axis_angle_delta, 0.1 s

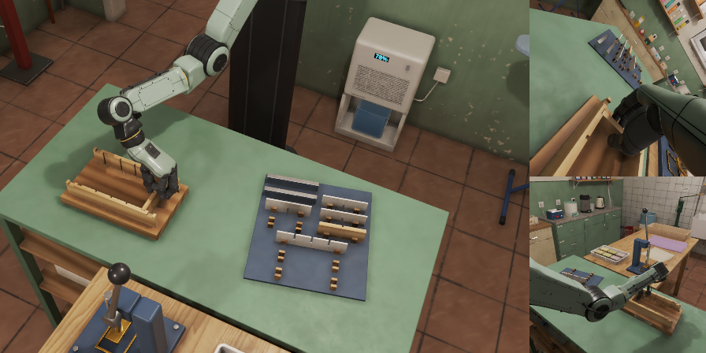R 637 -294 75, 22 -9 -97, 31 95 -2, 22, tips 19 36 149, 30 76 150, 8 76 150, -13 49 76. Base. Camera 1602 -65 1333, -64 4 -77, -2 100 7

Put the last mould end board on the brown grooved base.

position: 0.0 0.0 0.0; gripper: 2.2; thumb: 0.0 -0.1 0.0; index: 0.0 0.0 0.0; middle: 0.0 0.0 0.0; ring: 0.0 0.0 0.3
base: 0.0 0.0 0.0
